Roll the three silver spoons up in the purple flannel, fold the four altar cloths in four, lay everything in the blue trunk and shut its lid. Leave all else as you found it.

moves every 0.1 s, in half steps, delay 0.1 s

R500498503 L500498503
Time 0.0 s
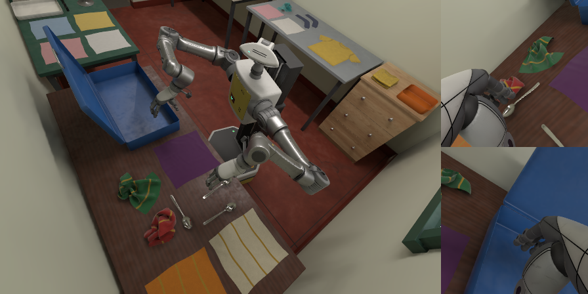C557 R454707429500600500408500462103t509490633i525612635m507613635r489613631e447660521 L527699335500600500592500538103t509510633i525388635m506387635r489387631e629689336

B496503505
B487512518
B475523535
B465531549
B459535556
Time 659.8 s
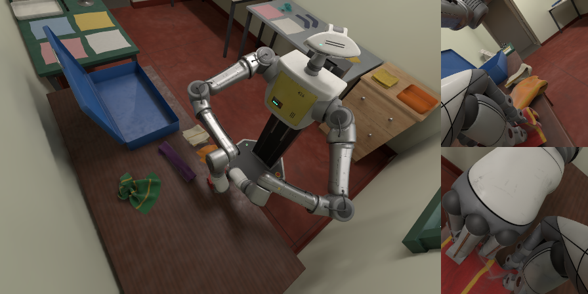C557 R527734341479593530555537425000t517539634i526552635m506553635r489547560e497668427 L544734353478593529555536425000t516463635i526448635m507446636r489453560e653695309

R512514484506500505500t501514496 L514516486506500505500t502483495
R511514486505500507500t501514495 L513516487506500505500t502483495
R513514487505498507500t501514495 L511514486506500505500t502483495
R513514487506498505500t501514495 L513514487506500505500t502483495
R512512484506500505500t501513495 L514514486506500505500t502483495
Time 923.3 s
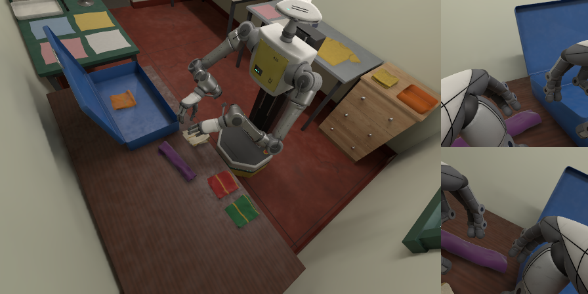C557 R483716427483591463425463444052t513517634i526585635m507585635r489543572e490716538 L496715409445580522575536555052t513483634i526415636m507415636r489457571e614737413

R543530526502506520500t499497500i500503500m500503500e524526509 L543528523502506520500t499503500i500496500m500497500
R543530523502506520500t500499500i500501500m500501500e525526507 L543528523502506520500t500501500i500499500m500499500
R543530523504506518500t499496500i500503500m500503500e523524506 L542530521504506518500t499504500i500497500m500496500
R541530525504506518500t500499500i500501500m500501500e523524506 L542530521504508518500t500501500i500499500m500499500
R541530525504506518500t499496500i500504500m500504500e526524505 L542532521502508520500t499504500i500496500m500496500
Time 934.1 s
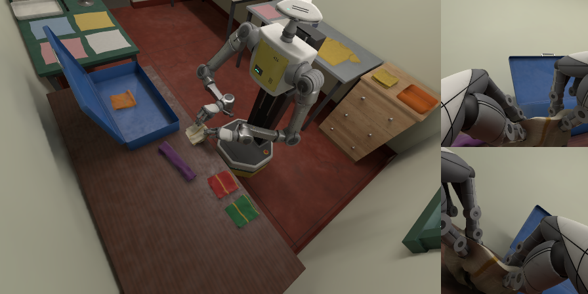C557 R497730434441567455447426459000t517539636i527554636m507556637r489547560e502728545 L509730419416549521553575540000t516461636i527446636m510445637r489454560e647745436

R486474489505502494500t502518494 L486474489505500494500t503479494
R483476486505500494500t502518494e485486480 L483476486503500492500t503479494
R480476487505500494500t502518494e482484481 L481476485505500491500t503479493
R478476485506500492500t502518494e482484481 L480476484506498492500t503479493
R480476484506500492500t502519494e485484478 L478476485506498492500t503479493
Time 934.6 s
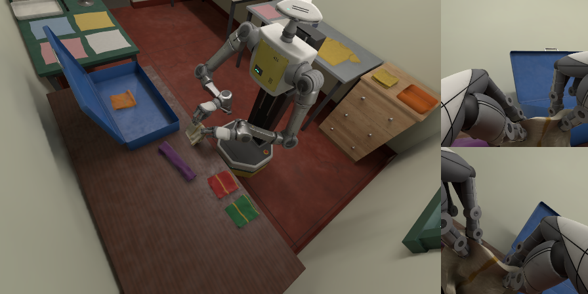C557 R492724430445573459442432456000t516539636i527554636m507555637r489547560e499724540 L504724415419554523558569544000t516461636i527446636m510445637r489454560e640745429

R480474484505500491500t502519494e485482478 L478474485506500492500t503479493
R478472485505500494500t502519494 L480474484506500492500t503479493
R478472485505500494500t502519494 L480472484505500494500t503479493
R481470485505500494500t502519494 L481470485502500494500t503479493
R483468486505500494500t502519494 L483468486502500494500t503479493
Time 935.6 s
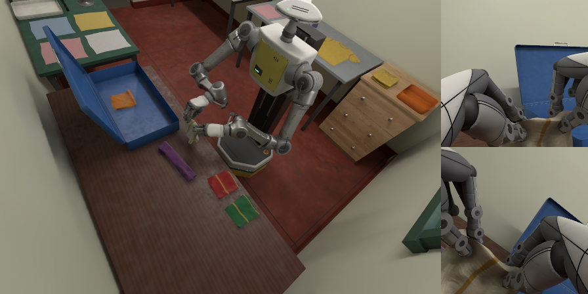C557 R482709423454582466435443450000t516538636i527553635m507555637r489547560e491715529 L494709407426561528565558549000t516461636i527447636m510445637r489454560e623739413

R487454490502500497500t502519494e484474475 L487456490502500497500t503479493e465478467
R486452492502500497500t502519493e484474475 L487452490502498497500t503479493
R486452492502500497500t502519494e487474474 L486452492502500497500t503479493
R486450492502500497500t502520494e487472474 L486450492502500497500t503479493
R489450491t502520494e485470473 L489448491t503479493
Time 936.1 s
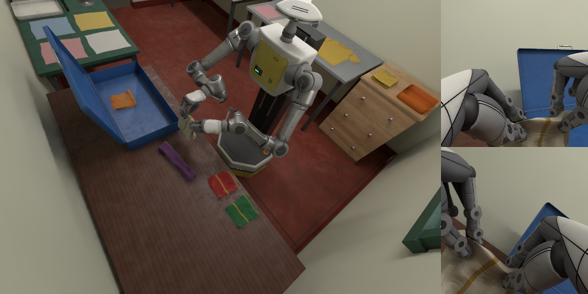C557 R478697420457584468433446449000t516538636i526552635m507554636r489547560e487708522 L490697404428562530567554550000t516461636i527447636m510445637r489454560e614733405

R492458494501502498500t502520494e486474479 L492456494501500498500t503479493
R497476498t502520494e494486488 Lt503479493
R499492502t502520494 Lt503479493
Rt502520494 Lt503479493
Rt502520494 L500498503t503479493
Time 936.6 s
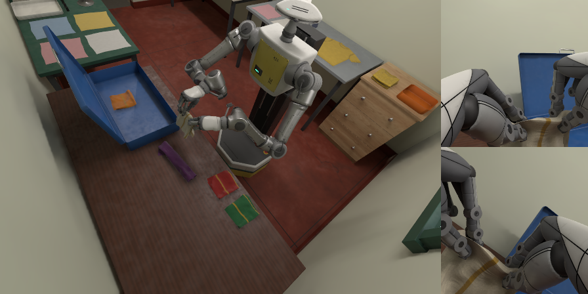C557 R477692419457585469432447449000t516538636i526552635m507554636r489547560e486704519 L489692403428563530568553551000t516461636i527447636m510445637r489454560e611730402

R502498501t502520494 Lt503479493
Rt502520494 Lt503479493
Rt502520493 Lt503479493
Rt502520493 L500498503t503479493
Rt502520493 Lt503479493
Rt502520494m499491496 Lt503479493
Rt502520494 L502498501t503479493
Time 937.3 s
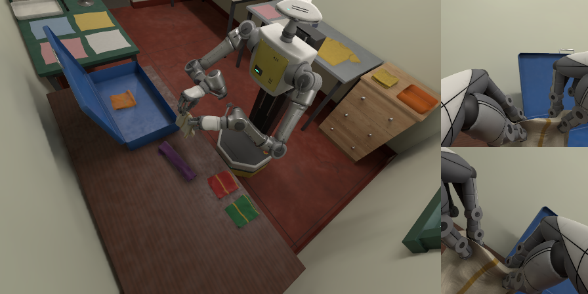C557 R477692419457585469432447449000t516538636i526552635m507554636r489547560e486704519 L489692403428563530568553551000t516461636i527447636m510445637r489454560e611730402

Rt502520494 Lt503479493
Rt503520493 Lt503479493
Rt503520493 Lt503479493
Rt503520493 Lt503479493
Rt503520493 Lt503479493
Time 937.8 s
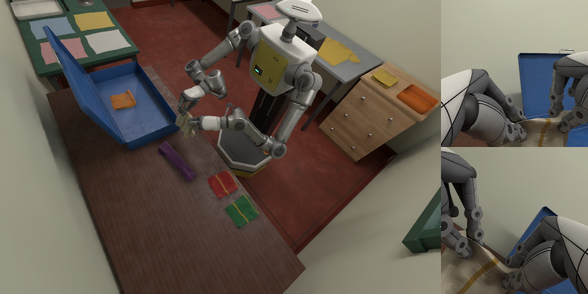C557 R477692419457585469432447449000t516538636i526551635m508554636r489547560e486704519 L489692403428563530568553551000t516461636i527447636m510445637r489454560e611730402

Rt503521494 Lt503479493
Rt503521494 Lt503479493
Rt503521494 Lt503479493
Rt503521493 Lt503479493
Rt503521493 Lt503479493
Rt503521493 Lt503479493 B500499500
Rt503521493 Lt503479493 B501494500
Rt503521493 Lt503479493 B502486500
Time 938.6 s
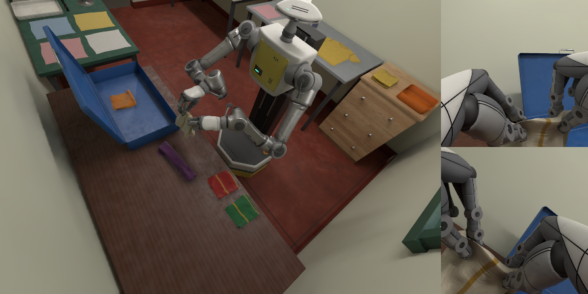C557 R477692419457585469432447449000t516538636i526551635m508554637r489547560e485704520 L488692404428562530568553551000t516461636i527447636m510445637r489454560e610730402

Rt503521493 Lt503479493 B503478500
R497498508498498499500t503521493 Lt503479493 B504470500
R498498506t503521493 Lt503479493 B505463500
Rt503521493 Lt503479493 B505456500
Rt503521493 Lt503479493 B506450499
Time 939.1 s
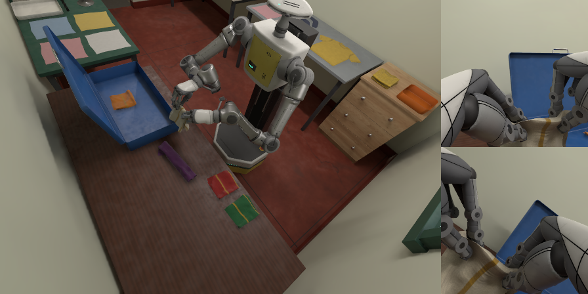C557 R465692431458585468433447448000t516538636i526551635m508554637r489547560e473705532 L477692416428563530568553551000t516461636i527447636m510445637r489454560e598730414

Rt503521493 Lt503479493 B507444499
Rt503521493 Lt503479493 B508440499
Rt503521493 Lt503479493 B509435499
Rt503521493 Lt503479493 B509431499
Rt503521493 Lt503479493 B509429500
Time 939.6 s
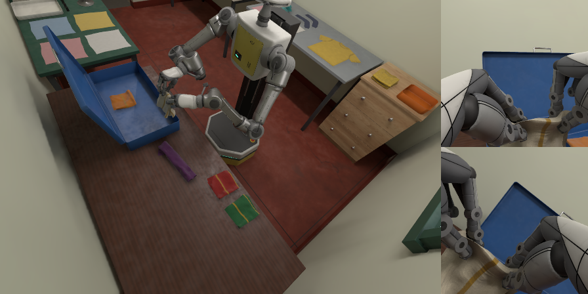C557 R442692455458585468432447449000t516538636i526551635m508554637r489547560e451705556 L454692440428563530568553550000t516461636i527447636m510445637r489454560e576730438

Rt503521493 Lt503479493 B509427500
Rt503521493 Lt503479493 B510426499
Rt503521493 Lt503479493 B510426499
Rt503521493 Lt503479493 B510427499
Rt503521493 Lt503479493 B509429499
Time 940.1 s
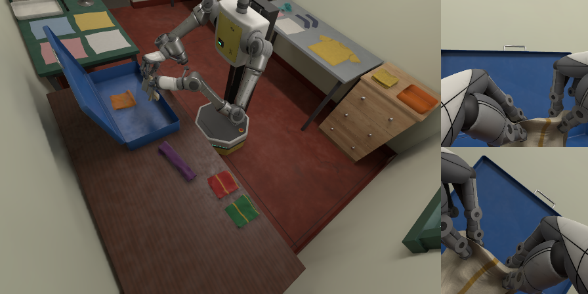C557 R415692483458585468432447449000t516538636i526551635m508554637r489547560e424705584 L426692468428563530568553550000t516461636i527447636m510445637r489454560e549730466

Rt503521493 Lt503479493 B509431499
Rt503521493 Lt503479493 B508434499
Rt503521493 Lt503479493 B508438500
Rt503521493 Lt503479493 B507443500
Rt503521493 Lt503479493 B507449500
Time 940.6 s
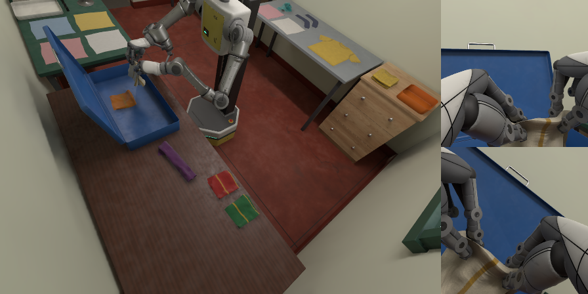C557 R391692509458585468432447449000t516538636i526551635m508554637r489547560e401705609 L403692493428563530568553550000t516461636i527447636m510445637r489454560e525730490

Rt503521493 Lt503479493 B506455499
Rt503521493 Lt503479493 B505462499
Rt503521493 Lt503479493 B504469500
Rt503521493 Lt503479493 B503477500
Rt503521493 Lt503479493 B502484500
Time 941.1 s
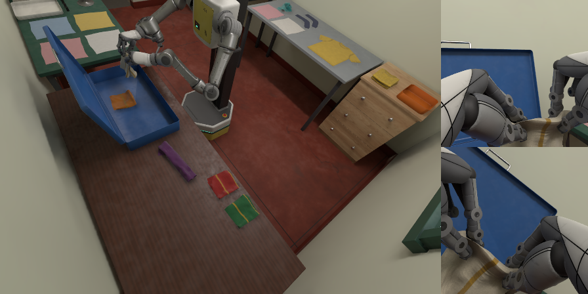C557 R378692523458585468432447449000t516538636i526551635m508554637r489547560e388705623 L390692507428563531568553550000t516461636i527447636m510445637r489454560e512730504

Rt503521493 Lt503479493
Rt503521493 Lt503479493
Rt503521493 Lt503479493
Rt503521493 Lt503479493
Rt503521493 Lt503479493
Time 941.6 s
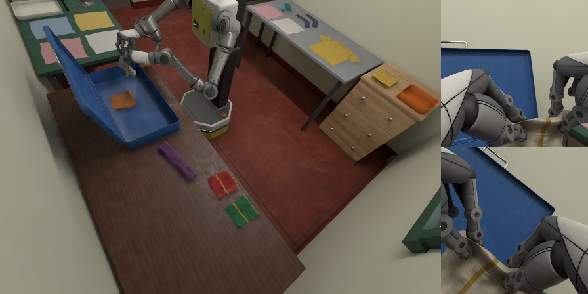C557 R377692523457585468432447449000t516538636i526551635m508554637r489547560e387705625 L389692508428563531568553550000t516461636i527447636m510445637r489454560e511730505

Rt503521493 Lt503479493
Rt503521493 Lt503479493
Rt503521493 Lt503479493
Rt503521493 Lt503479493
Rt503521493 Lt503479493
Rt503521493 Lt503479493
R494498501t503521493 L494498501t503479493
R475500493t503521493 L475500493501500498500t503479493
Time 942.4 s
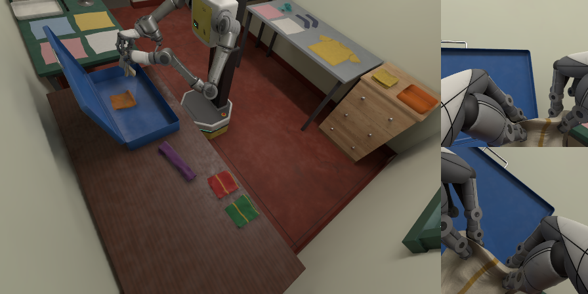C557 R377692524458585468432447449000t516538636i526551635m508554637r489547560e387704625 L389692508428563531568553550000t516461636i527447636m510445637r489454560e510730505

R457502487t503521493 L456502485t503479493
R447502484t503521493 L448504482500498497500t503479493
R448502485500500500500t503521493 L450504483501498496500t503479493
R453504486t503521493e488484503 L453502486t503479493
R454506487501500498500t503521493 L456504485501500498500t503479493
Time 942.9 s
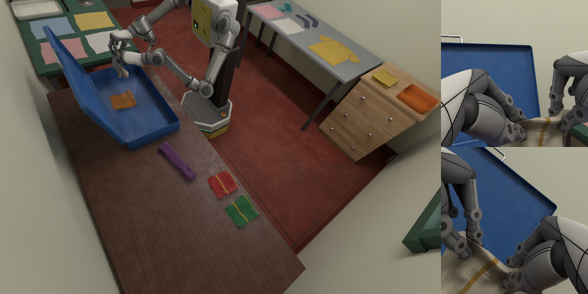C557 R365693520458585469432448449000t516538636i526551635m508554637r489547560e384702626 L377693504430564531569551551000t516461636i527447636m510445637r489454560e501726504

R457506487t503521493 L457506484502498497500t503479493
R458506485t503521493 L457506484501498496500t503479493
R461508485500502500500t503521493 L461508485501498496500t503479493
R464508487t503521493 L466508486t503479493
R468508485503500500500t503521493 L468508485502500497500t503479493
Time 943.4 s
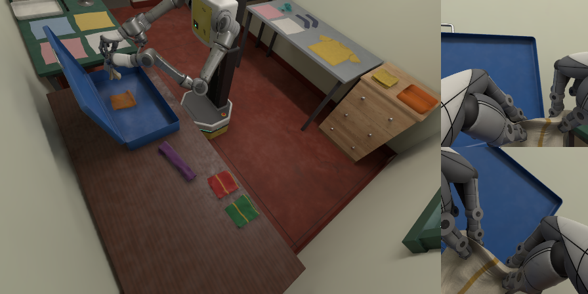C557 R354696515459586470431449449000t516538636i526551635m508554637r489547560e383699625 L365696500432566532571548552000t516461636i527447636m510445637r489454560e492721503

R471510485t503521493 L471510485502500497500t503479493
R474510485t503521493e497488490 L475510483501498496500t503479493
R478510485500502500500t503521493e499490489 L478510483501498496500t503479493
R480510487501502498500t503521493 L480510484501498496500t503479493
R481514485t503521493 L481514485501498496500t503479493
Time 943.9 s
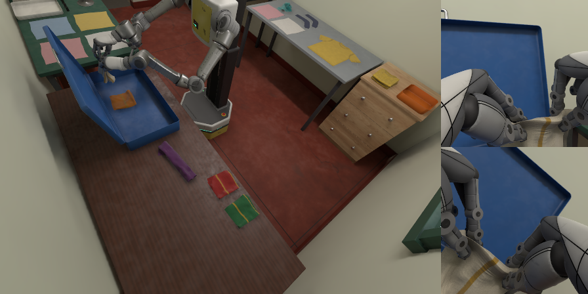C557 R346699511459587472430450449000t516538636i526551635m508554637r489547560e383697622 L358699495434568533572544553000t516461636i527447636m510445637r489454560e487717502

R480514484501500498500t503521493 L480516487501500496500t503479493
R481516485503500500500t503521493 L480514487504500495500t503479493
R481518488504500498500t503521493 L483516486502498494500t503479493
R483518489t503521493 L484518488502498494500t503479493
R485518490502500497500t503521493 L484520488501500496500t503479493
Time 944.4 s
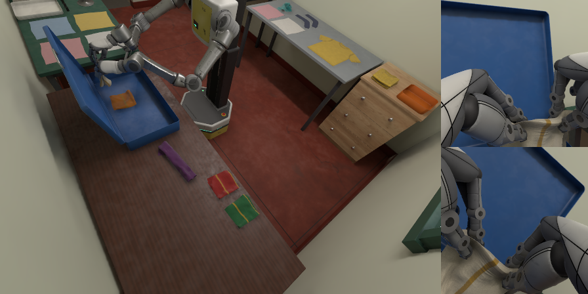C557 R341704507461588475429453447000t516538636i526551635m508554637r489547560e383696618 L353704491437570534574539555000t516461636i527447636m510445637r489454560e483714501

R486522489t503521493 L486520489501500496500t503479493
R487524490504502498500t503521493 L487522490502498494500t503479493
R489524491504502498500t503521493 L489522491502498494500t503479493
R491522493504500498500t503521493 L489524494502500494500t503479493
R492520494t503521493 L491522495502500494500t503479493
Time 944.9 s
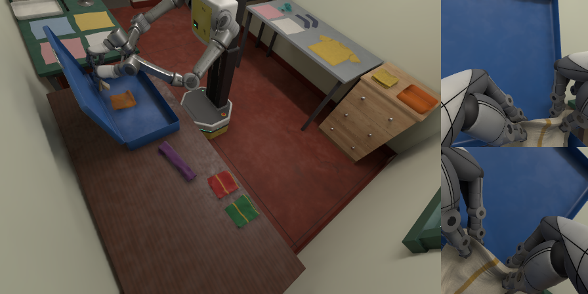C557 R337711504462590478427457446000t516538636i526551635m508554637r489547560e385696615 L349710488441573535575535556000t516461636i527447636m510445637r489454560e480711501

R497510498501500498500t503521493 Lt503479493
Rt503521493 Lt503479493
Rt503521493 Lt503479493
Rt503521493 Lt503479493
Rt503521493 L502498501t503479493
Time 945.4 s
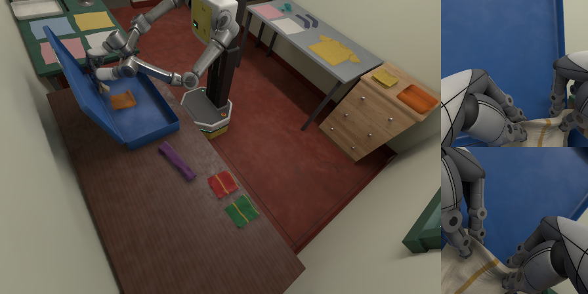C557 R336713503463591479427458446000t516538636i526551635m508554637r489547560e385696614 L348713488442574536576533556000t516461636i527447636m510445637r489454560e479711502

Rt503521493 Lt503479493
Rt503521493 Lt503479493
Rt503521493 Lt503479493
Rt503521493 Lt503479493
R500506503t503521493 L502504501t503479493
R500516503t503521493e501502498 L503516500t503479493
R502524501t503521493e504504498 L503524500501498498500t503479493
R502524501t503521493e505506497 L503524500t503479493
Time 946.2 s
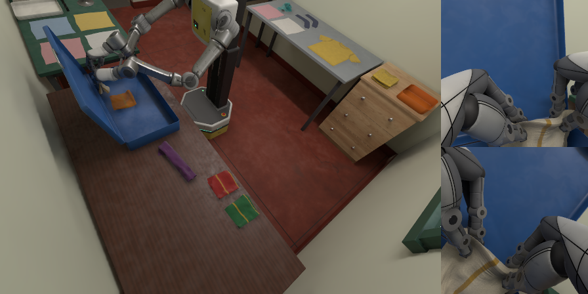C557 R336715503463591479427458446000t516538636i526551635m508554637r489547560e386697615 L348715488442574536576532556000t516461636i527447636m510445637r489454560e480712502

R503522502t503521493 L503522502502500497500t503479493
R503520505t503521493 L505520504502500497500t503479493
R508520509t503521493 L508518506501500496500t503479493
R514518511503500500500t503521493 L514518508502500494500t503479493
R516516512504502498500t503521493 L517516511503500492500t503479493
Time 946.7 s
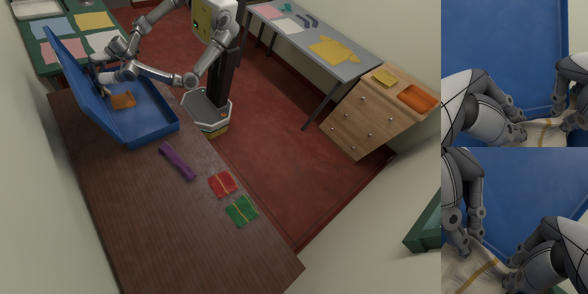C557 R337721504463591479427458446000t516538636i526551635m508554637r489547560e387700616 L349721488445575537577529557000t516461636i527447636m510445637r489454560e481713503

R517516514502502497500t503521493 L519516512503500492500t503479493
R517518514502500497500t503521493 L517516514502500494500t503479493
R516518512502500497500t503521493 L517518514502500494500t503479493
R514516514502500497500t503521493 L516516512502500494500t503479493
R516516512t503521493 L516516512502500494500t503479493
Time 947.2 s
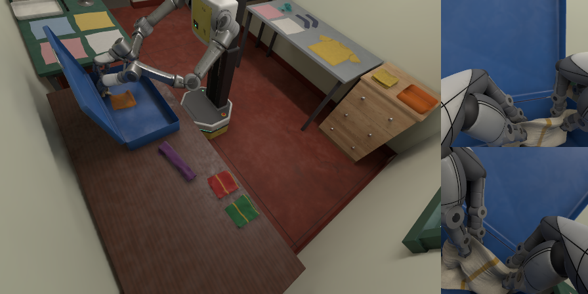C557 R341726507466592482426461445000t516538636i526551635m508554637r489547560e388703618 L353727491449577539578523558000t516461636i527447636m510445637r489454560e483716504

R516516512503500500500t503521493 L516516512501500496500t503479493
R516518512504500498500t503521493 L516516512501500496500t503479493
R516516512t503521493 L516516512501500496500t503479493
R516516512502500497500t503521493 L516516512499500494500t503479493
R516516512t503521493e502506504 L516516512499500494500t503479493
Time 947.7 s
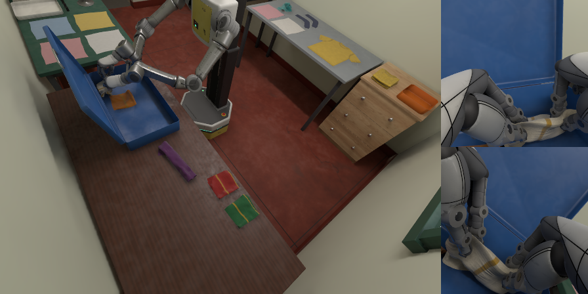C557 R345731510467593484425464445000t516538636i526551635m508554637r489547560e390706621 L357731494452578539579519559000t516461636i527447636m510445637r489454560e486719506

R516516512504500498500t503521493e502504504 L516514512502500494500t503479493
R516514512t503521493e502506504 L516514512502500494500t503479493
R519514512502500497500t503521493e503508505 L517514511501500496500t503479493
R517514514t503521493 L519514512501498496500t503479493
R517514514502500497500t503521493 L517514514502498494500t503479493
